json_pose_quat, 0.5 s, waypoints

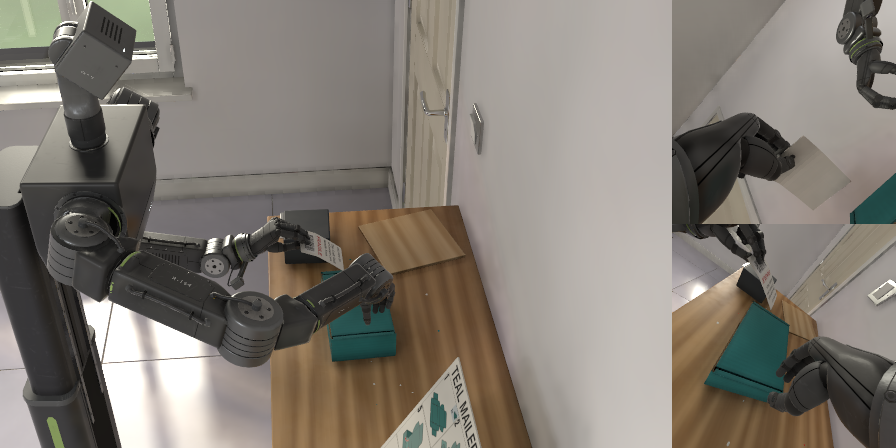R 547 -7 140, -1 -1 -100, 18 98 -1, 21, tips 13 22 104, 17 55 105, 3 56 105, -10 57 102, -23 59 92. L 409 192 167, 95 11 -28, -28 6 -96, 0, tips 13 -37 103, 18 -45 105, 6 -44 105, -8 -35 47, -18 -35 43. Base. Camera 525 -1365 1397, -2 80 -60, 100 2 -2
{"right": {"position": [0.547, -0.007, 0.140], "rotation": [0.004, -0.090, -0.996, 0.006], "gripper": 0.021, "thumb": [0.013, 0.022, 0.104], "index": [0.017, 0.055, 0.105], "middle": [0.003, 0.056, 0.105], "ring": [-0.010, 0.057, 0.102], "little": [-0.023, 0.059, 0.092]}, "left": {"position": [0.409, 0.192, 0.167], "rotation": [0.467, -0.570, 0.560, -0.379], "gripper": 0.000, "thumb": [0.013, -0.037, 0.103], "index": [0.018, -0.045, 0.105], "middle": [0.006, -0.044, 0.105], "ring": [-0.008, -0.035, 0.047], "little": [-0.018, -0.035, 0.043]}, "base": [0.000, 0.000, 0.000]}

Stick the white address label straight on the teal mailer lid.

{"right": {"position": [0.563, -0.011, 0.137], "rotation": [0.000, -0.041, -0.999, 0.000], "gripper": 0.022, "index": [0.017, 0.057, 0.105]}, "left": {"position": [0.470, 0.105, 0.159], "rotation": [0.476, -0.563, 0.569, -0.364], "thumb": [0.015, -0.053, 0.095], "index": [0.017, -0.035, 0.101], "middle": [0.005, -0.035, 0.099], "ring": [-0.008, -0.034, 0.048]}}
